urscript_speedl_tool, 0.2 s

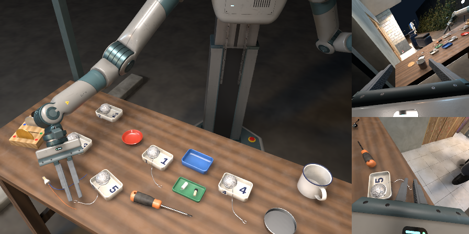R -311 776 506, 31 72 -62, -89 0 -45, 18. L 683 532 792, -61 19 -77, -69 34 63, 128. Base. Camera 817, 0 67 75, 100 0 0

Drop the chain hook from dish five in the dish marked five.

speedl(in_tool([-0.024, -0.020, 0.042, -0.01, -0.06, -0.01]), a=5) # right
rq_move(219) # right
speedl(in_tool([0.000, 0.000, 0.000, 0.00, 0.00, 0.00]), a=5) # left
rq_move(0) # left
set_base([0.000, 0.000, 0.00])
